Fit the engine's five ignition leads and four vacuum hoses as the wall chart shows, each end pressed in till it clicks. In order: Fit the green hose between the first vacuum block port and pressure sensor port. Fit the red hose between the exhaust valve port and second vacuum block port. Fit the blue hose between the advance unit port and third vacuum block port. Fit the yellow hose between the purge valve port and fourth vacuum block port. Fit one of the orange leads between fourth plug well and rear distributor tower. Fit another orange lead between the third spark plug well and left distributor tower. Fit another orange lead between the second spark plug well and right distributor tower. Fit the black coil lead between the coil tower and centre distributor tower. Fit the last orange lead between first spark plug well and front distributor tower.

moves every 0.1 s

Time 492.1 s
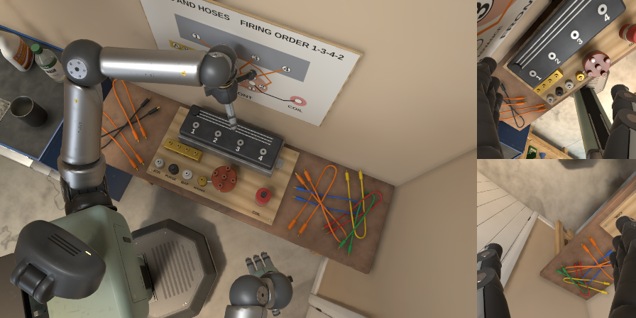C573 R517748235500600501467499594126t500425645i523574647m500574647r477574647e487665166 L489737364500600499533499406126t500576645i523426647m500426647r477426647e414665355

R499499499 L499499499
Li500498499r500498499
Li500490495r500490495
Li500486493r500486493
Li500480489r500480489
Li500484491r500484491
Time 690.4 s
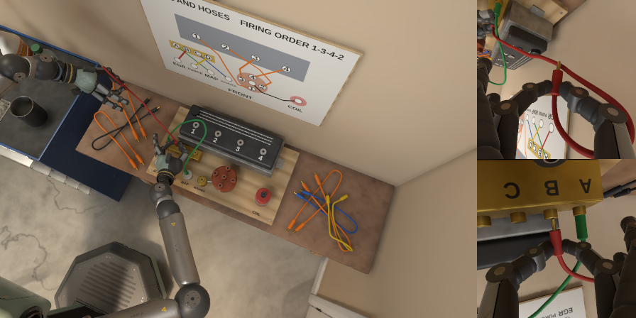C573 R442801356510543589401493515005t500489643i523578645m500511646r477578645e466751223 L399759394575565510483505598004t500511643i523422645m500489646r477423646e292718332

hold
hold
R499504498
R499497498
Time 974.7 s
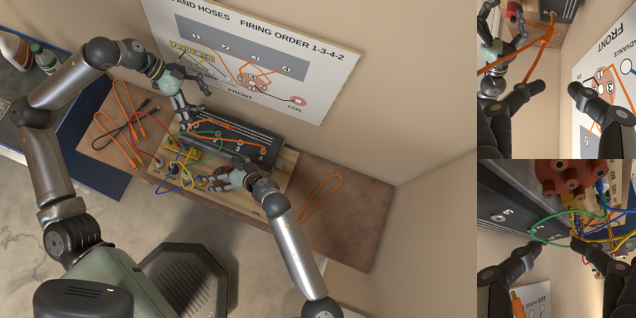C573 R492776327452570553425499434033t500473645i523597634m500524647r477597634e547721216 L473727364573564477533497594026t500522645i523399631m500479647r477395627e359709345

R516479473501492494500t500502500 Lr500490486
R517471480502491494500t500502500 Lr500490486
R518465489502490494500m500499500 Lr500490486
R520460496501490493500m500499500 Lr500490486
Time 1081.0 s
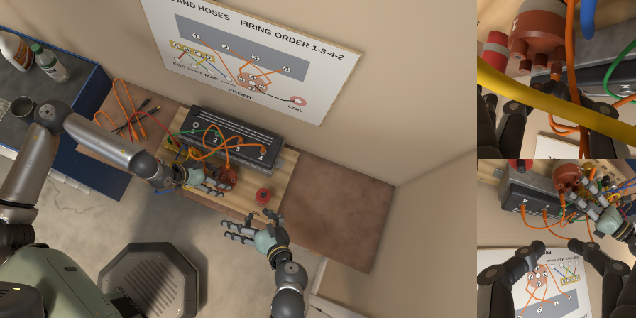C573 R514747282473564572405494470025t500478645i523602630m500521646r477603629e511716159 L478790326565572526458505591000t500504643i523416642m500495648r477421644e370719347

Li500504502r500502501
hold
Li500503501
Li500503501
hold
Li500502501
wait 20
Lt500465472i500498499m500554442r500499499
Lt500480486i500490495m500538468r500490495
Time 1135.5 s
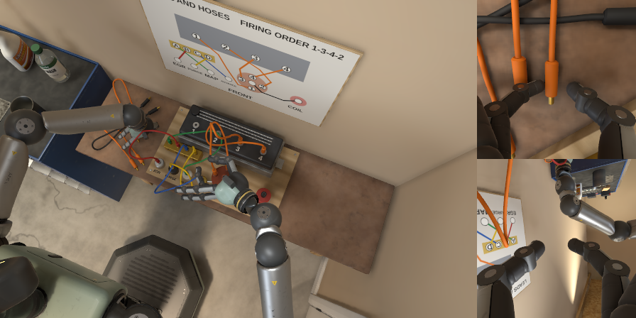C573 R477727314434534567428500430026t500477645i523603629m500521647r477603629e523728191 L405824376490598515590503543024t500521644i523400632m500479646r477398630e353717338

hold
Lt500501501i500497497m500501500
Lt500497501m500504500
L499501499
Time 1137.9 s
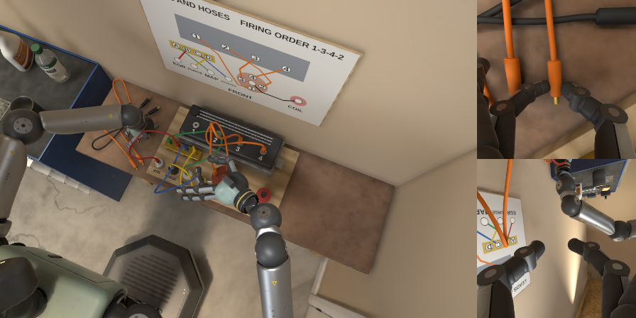C573 R477727314434534567428500430026t500477645i523603629m500521647r477603629e523728191 L407824376494598517591498542010t500514644i523420644m500486646r477411639e351717339

Li500501500m500508497r500505503
L500505500i500498499r500505503
Li500497498r500504502
Lt500496499i500496498m500508498
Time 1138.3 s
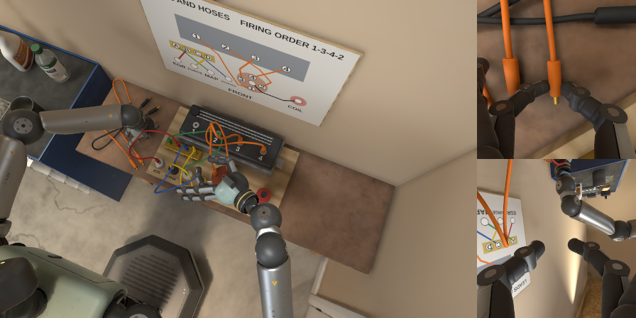C573 R477727313434534567428500430026t500477645i523603629m500521647r477603629e523728191 L407824376494598517591498542010t500513644i523419643m500486646r477410639e351717339

Lt500497499i500496498r500504502
Lr500505503
Li500497499m500507498
Lt500495498i500497499m500509497r500504502
L500501499t500491496i500499499m500516494r500504503
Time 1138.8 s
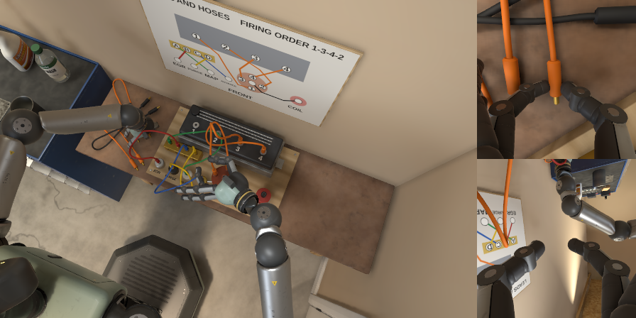C573 R477727313434534567428500430026t500477645i523603629m500521647r477603629e523728191 L407824376495598517591498542010t500513644i523414641m500486646r477410639e351717339

L500497500t500488495i500502501m500521491r500507504
L498493504i500503501
L495489508i500505503r500507504
L491485514t500492497i500506503m500514495r500507503
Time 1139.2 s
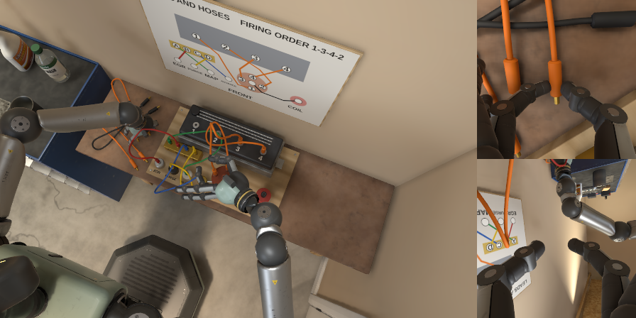C573 R478727314434534567428500430026t500477645i523603629m500521647r477603629e523728191 L406822378495598517591497542009t500513644i523417643m500487646r477416642e349716339

R497497499501500499500 L487481519500499499500t500495498m500509497r500506503
R493486505506497496500 L485475522497496498500
R488474511512494491500 L485471521494493496500
R481467519520492486500 L487464517490487493500
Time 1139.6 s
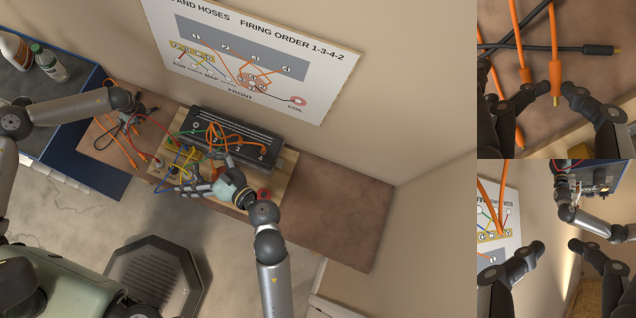C573 R475722316434532567432511428026t500477645i523603629m500521647r477603629e524728195 L401812387498599512588496547010t500514644i523421645m500486646r477421645e345712339

R474466526526491482500 L488458511485482489500
R468474531530490479500 L491454504480477486500
R465484535533490478500 L492453501477474485500t500494498i500501500m500511496
R464492536534491477500 L494454499476473484500t500492497m500513495e500492498
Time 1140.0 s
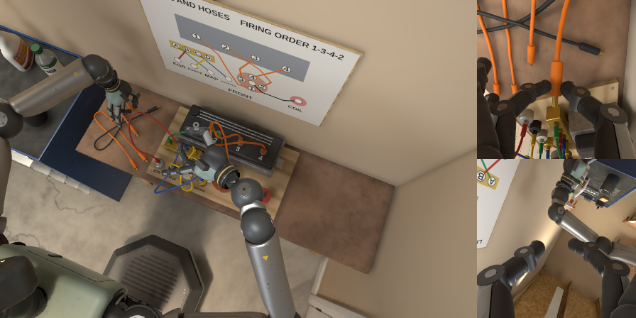C573 R463711330432523569453559434026t500477645i523603629m500521647r477603629e525730212 L398793390516598487567499574009t500513644i523422645m500487646r477422645e341709339

R465498535535492477500 L495453498476472483500t500491496m500515493e491491499
R466502534535493477500 L494454494476472483500t500489496m500517493e480494500
R466506534535494477500 L495457490475472484500t500488495m500518492e463499502
R467512532534496477500e492509534 L496460485476473484500t500487495m500520491e444504500
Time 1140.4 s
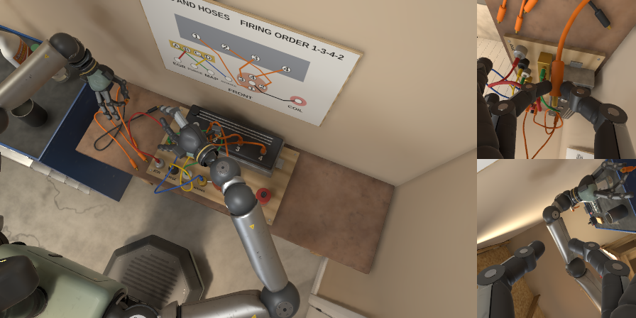C573 R449711345429511570487595472026t500477645i523603629m500521647r477603629e523733228 L397773388548582468532517593008t500513644i523422645m500488646r477422645e330706339

R469518530533497478500 L498462480477474484500e431518498
R474526524531498479500 L500465477478475485500r500501500
R479536519529499480500 L502468477479476485500
R482540515526500483500 L504471478479476485500
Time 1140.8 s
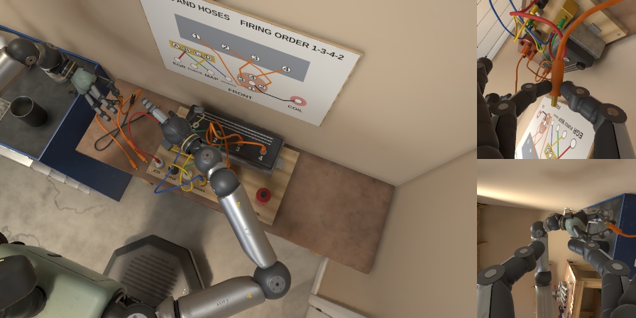C573 R437722357429501570519597517026t500477645i523603629m500521647r477603629e520740239 L398757380576557469504544590007t500513644i523422645m500488646r477423645e299718336

R480541512523501485500 L506471477478474484500
R474535508517501489500 L509472477477473484500
R471521503508500495500 L513475479477473484500
R476510500 L516479481480476485500
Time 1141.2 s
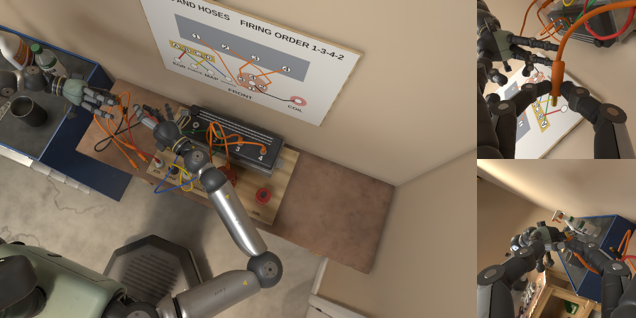C573 R426737362429496570534585540026t500477645i523603629m500521647r477603629e515749245 L401746372594531489484572568007t500513644i523422645m500488646r477423645e278738325

R488505499 L516484484483481487500
L512489489489487491500e491509491
R502499499 L507495493495494495500e496504496
Le499501499
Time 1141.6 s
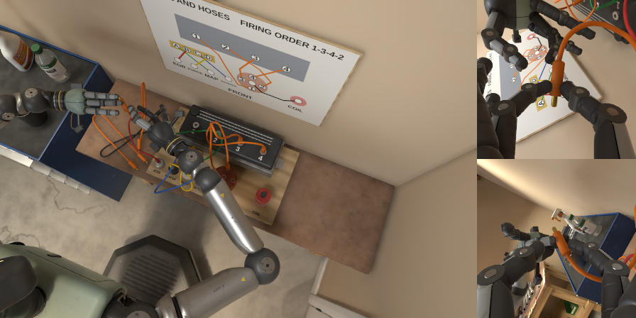C573 R423738362429496570534585540026t500477645i523603629m500521647r477603629e514750246 L406740368598518504483584551007t500513644i523422645m500488646r477423645e273742320

hold
hold
hold
hold
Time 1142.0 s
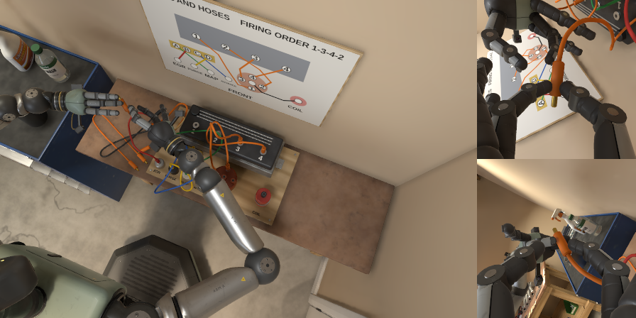C573 R423738362429496570534585540026t500477645i523603629m500521647r477603629e514750246 L406741368598517504483584551007t500513644i523422645m500488646r477423645e273742320

R501499498 L502500498
hold
R501499498
hold
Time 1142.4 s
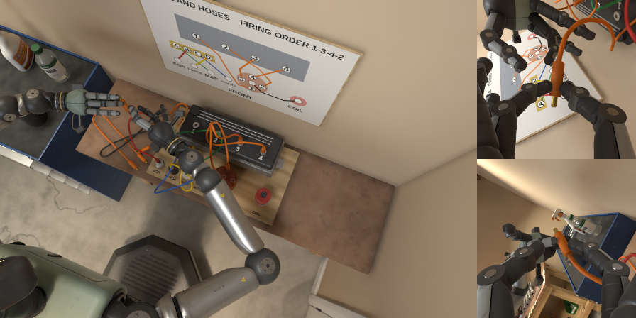C573 R424738362429496570534585540026t500477645i523603629m500521647r477603629e515750246 L407741368598517504483584551007t500513644i523422645m500488646r477423645e273742321

hold
R494502506506490493500
R488506512512480487500
R484508514515475486500 L500499500499500500500
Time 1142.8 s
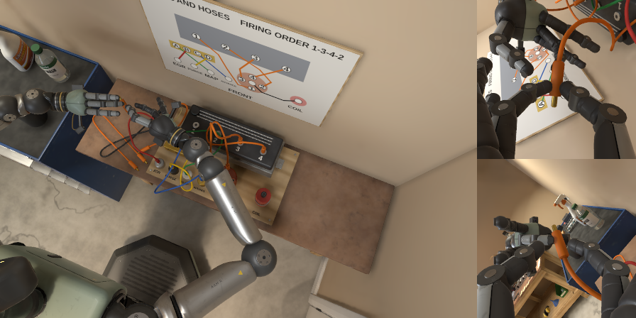C573 R420740365416498555534576555026t500477645i523603629m500521647r477603629e512748252 L407741368598517504483584551007t500513644i523422645m500488646r477423645e273742320

R483509510514477488500
R483508502509485492500
R485508496
R491505495
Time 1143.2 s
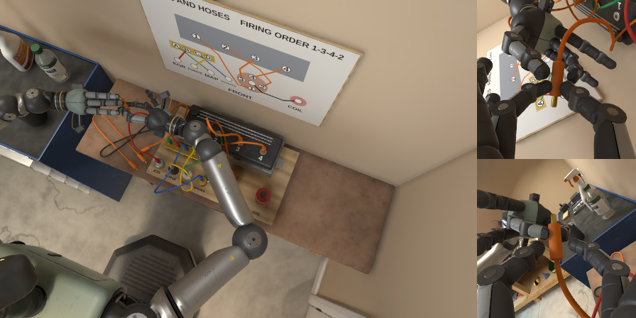C573 R413744366408501538530566569026t500477645i523603629m500521647r477603629e506744262 L406741368598517504483585550007t500513644i523422645m500488646r477423645e273742321

R498501497500500500500 L501499497
R501499499
hold
hold
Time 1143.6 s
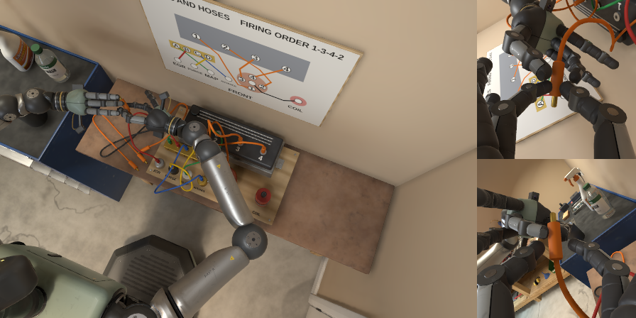C573 R413744366408502538530566569026t500477645i523603629m500521647r477603629e506744263 L406741368598517504483585550007t500513644i523422645m500488646r477423645e273742321

hold
R503498497
R506498496501500500500
R505498496
hold
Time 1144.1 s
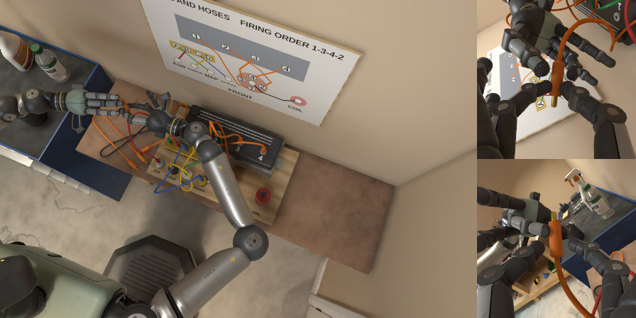C573 R414744365408501538530565569026t500477645i523603629m500521647r477603629e507744262 L406741368598517504483585550007t500513644i523422645m500488646r477423645e273742321

hold
R500499499
Rt500501500m500497499
Rt500504500m500494499
Rm500494500
Rt500504500m500495500
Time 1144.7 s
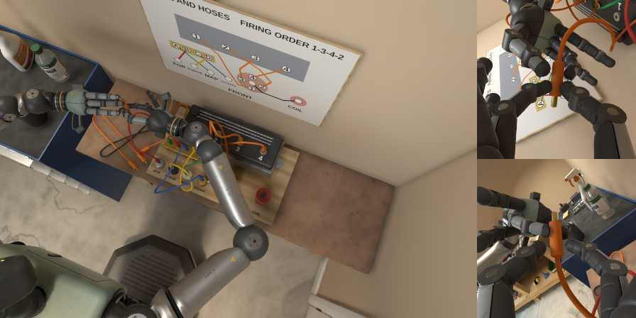C573 R414744365408501538530566569020t500479644i523603629m500517646r477603629e507744262 L406741368598517504483585550007t500513644i523422645m500488646r477423645e273742321

Rt500504500m500495500
Rt500504501m500495500
Rt500504501m500495500
Rt500504501m500501500
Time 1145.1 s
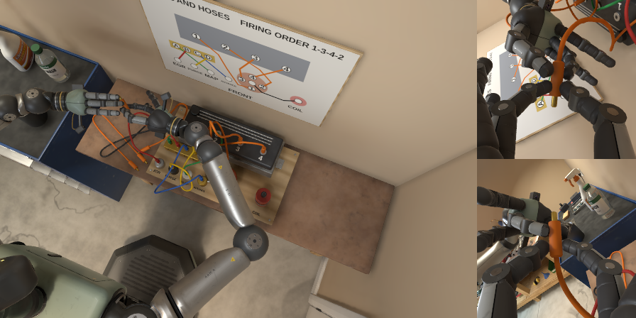C573 R414744365408501538530566569013t500483645i523603629m500513647r477603629e507744262 L406741368598517504483585550007t500512644i523422645m500488646r477423645e273742321

Rt500507497i500499501m500487495r500499501
Rt500523487i500496504m500464477r500495504
Rt500536475i500494505m500448455r500494505
Rt500538472i500494505m500446448r500494505
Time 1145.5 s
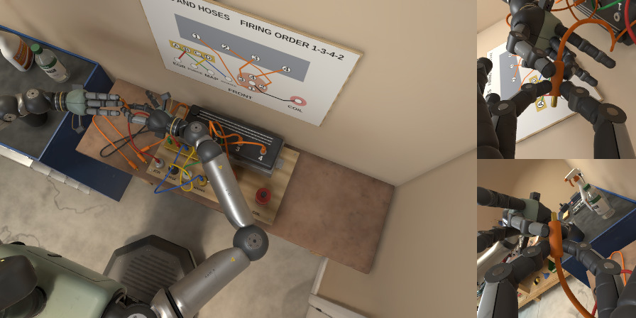C573 R414744365408501538530566569007t500487644i523600631m500512646r477599632e506744262 L407741368598517504483585550007t500512644i523422645m500488646r477423645e273742321

Ri500494505r500494505
Rt500536474i500494505r500494505
Ri500493505r500493505
Rm500446448r500493505
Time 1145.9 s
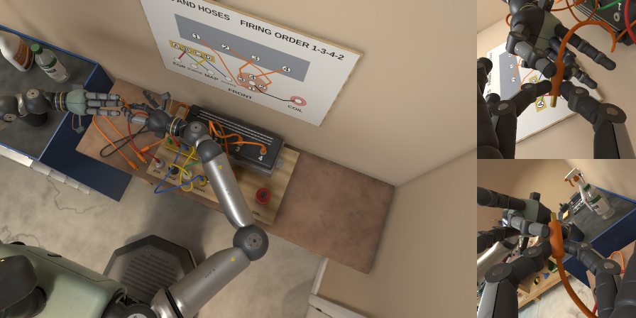C573 R414744365408501538530565569006t500488643i523593637m500512646r477593637e506744262 L407741368598517504483585550007t500512644i523422645m500487647r477423645e273742321

hold
Rt500535475i500495503r500496502 Lt500491496m500516493
Ri500494503r500498501 Lt500497499m500505498
Lt500501500m500499500
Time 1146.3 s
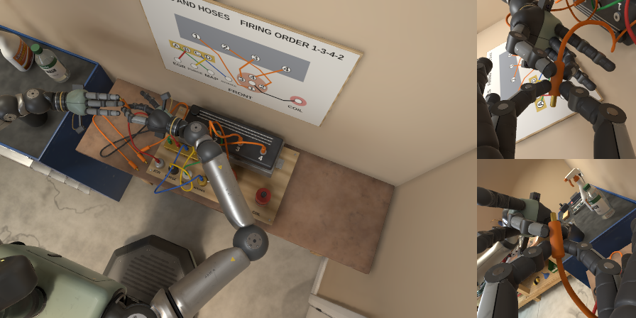C573 R414744366408501538530565569006t500488643i523585642m500512646r477586641e506744262 L407741368598517504483585550008t500512644i523422645m500486647r477423645e273742321

Ri500495502r500497502
Ri500495502r500496502 Lt500501500
Ri500495502r500497502 Lt500501500m500500499
Lt500504500i500498499m500498500r500498499
Ri500497501r500499500 Lt500508500i500491495m500493499r500490495
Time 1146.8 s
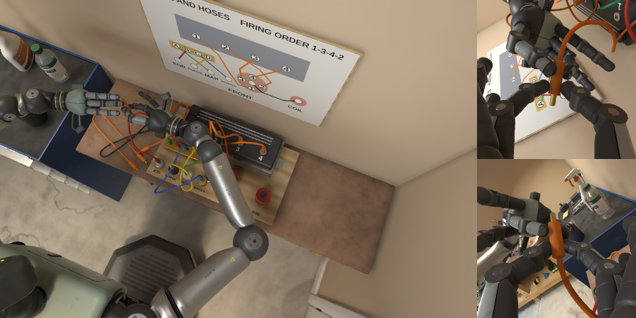C573 R414744365408501538530565570006t500488643i523579644m500512646r477584643e507744262 L406741368598517504483585550012t500514645i523422645m500485647r477423645e273742321

Rr500500499 Lt500508500i500486492r500486493
Li500482489m500496500r500483490
Rt500535476r500497501 Li500485491r500485490
Rr500495502 Lt500502500i500491494r500489492
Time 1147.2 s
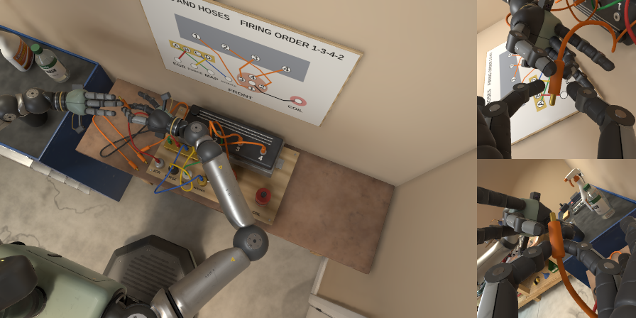C573 R414744365408501538530565570006t500488643i523577645m500512646r477583643e507744262 L406741368598517504483585550025t500521645i523405635m500479647r477406636e273742321

L498499498i500493495r500492494
L485497498
L469498497501500500500r500498498
L458510497504500503500
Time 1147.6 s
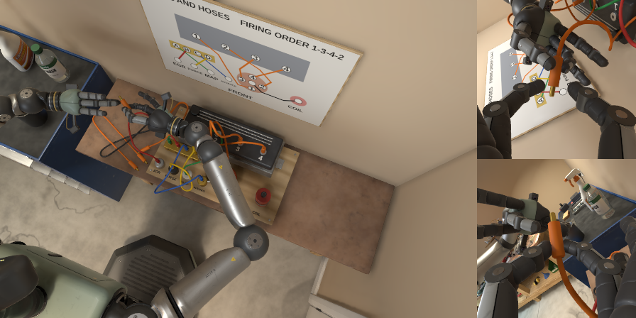C573 R415744366408501538530566570006t500488643i523577645m500512646r477578645e507744262 L400740368598517504483585551026t500522645i523398630m500479647r477398630e268741316

R498497499 L456526497509499507500i500499499
R493492504 L459538497517500515500r500497497
R486485510 L463545497523501522500r500497498
R480479515 L466545498526503526500
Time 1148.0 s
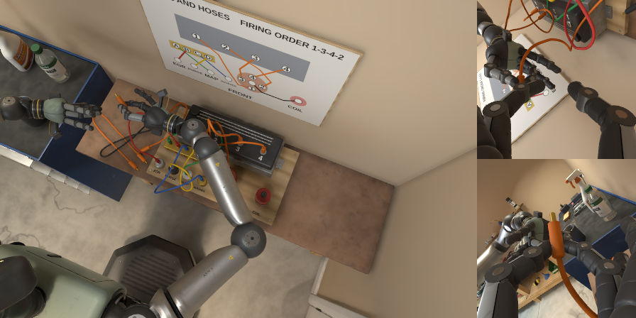C573 R411741368408501538529565570006t500488643i523577645m500512646r477578645e504743265 L382756367593535510468565568026t500522645i523397629m500479647r477400632e258735306

R476474518 L467546498527505528500r500497497
R471470521500500500500 L468546498526507530500
R467466523 L470547498523509530500r500499499
R465464524m500446447 L474548498518509525500
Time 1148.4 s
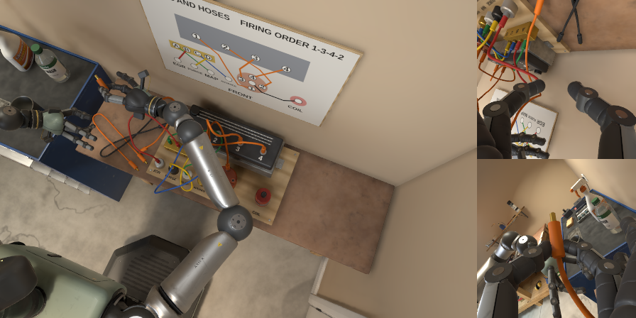C573 R399728377407501538529565570006t500488643i523577645m500512646r477578645e494736276 L368777367573565521458519589026t500522645i523397629m500479647r477397629e256733303

R465463525 L479548498513507519500
R469465523 L488542498507504511500
R472466520 L496534498
R477471516 L500519498
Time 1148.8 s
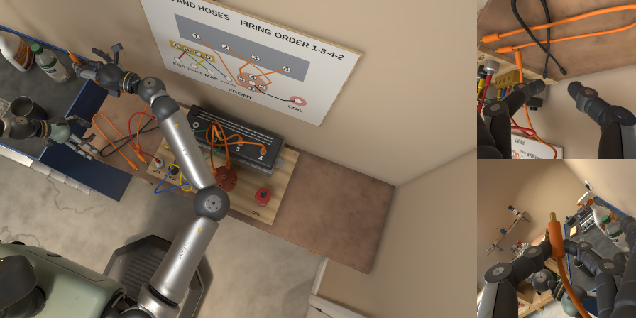C573 R384713388407501537529566570006t500488643i523577645m500512646r477578645e479726287 L361796367562574525463500593026t500522645i523397629m500479647r477397629e257735303

R482475512 L501505498
R488478508
R492480505
R495483503
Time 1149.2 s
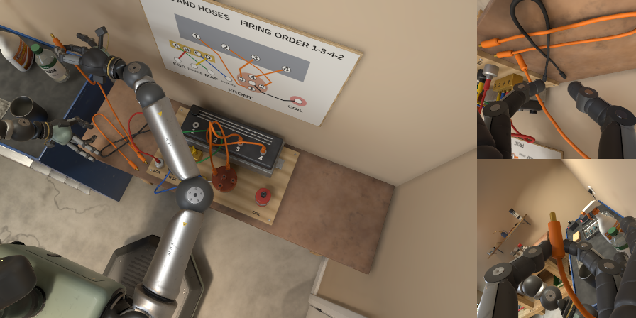C573 R378704393407501538529566570006t500488643i523577645m500512646r477578645e469719291 L361798367562574525462500593026t500522645i523397629m500479647r477397629e257736303

R497485501
R499488500
R500490500
R500493499
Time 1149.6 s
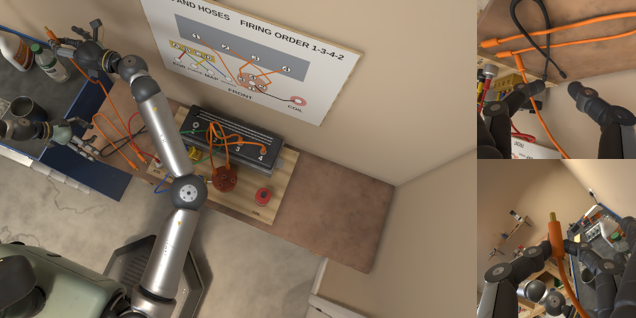C573 R377699394407501538529566570006t500488643i523577645m500512646r477578645e466716291 L361798367562574525462500593026t500522645i523397629m500479647r477397629e257736303

R500497498
hold
hold
hold
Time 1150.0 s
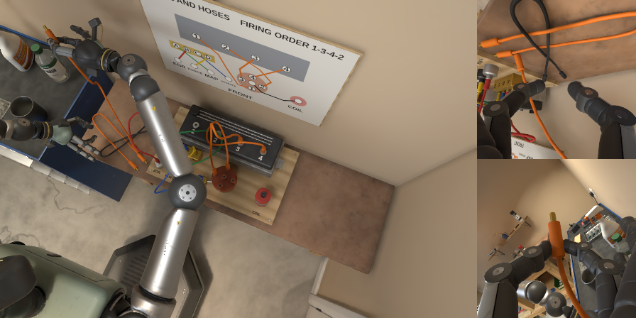C573 R377698394407501538529566570006t500488643i523577645m500512646r477578645e466716291 L361798367562574525462500593026t500522645i523397629m500479647r477397629e257736303

hold
Rt500534477m500446446
L501498499
hold
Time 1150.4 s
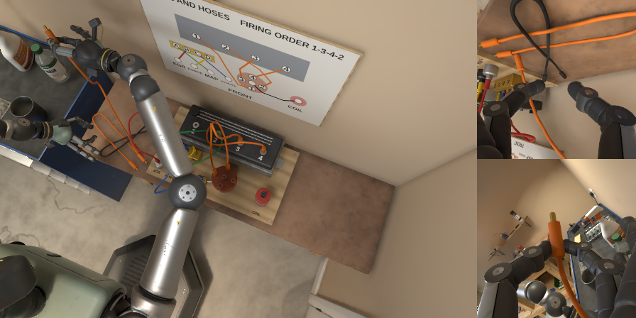C573 R377698394407501538529566570006t500488643i523577645m500512646r477578645e466716291 L361798367562574525462500593026t500522645i523397629m500479647r477397629e257736303

hold
L500499499
hold
L503502496499499500500
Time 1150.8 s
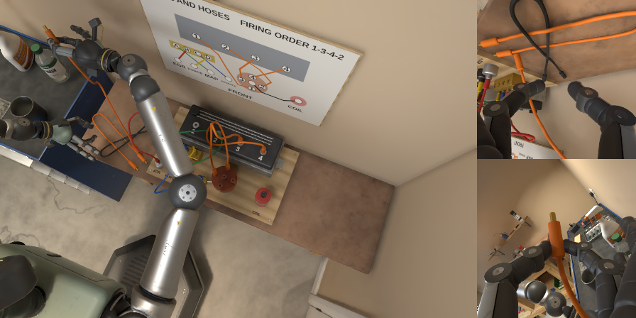C573 R377698394407501538529566570006t500488643i523577645m500512646r477578645e466716291 L361798367562574525462500593026t500522645i523397629m500479647r477397629e257736303

L511509488497497498500
L519517480493495495500
L526524473489492492500
L530527471486490490500
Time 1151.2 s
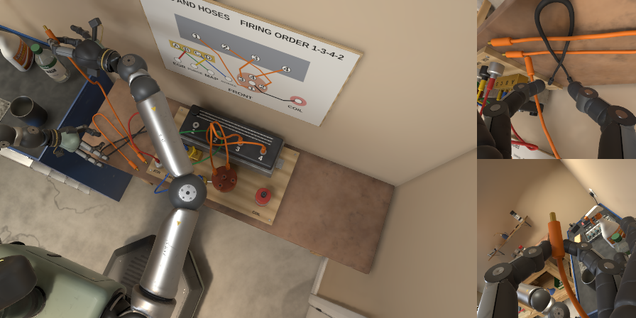C573 R377698394407501538529566570006t500488643i523577645m500512646r477578645e466716291 L369805360565572523456512589026t500522645i523397629m500479647r477397629e258739305

L534529470483489489500e511517511
L536527476484490490500e515521514
L536518492490493494500
L535510505494496497500
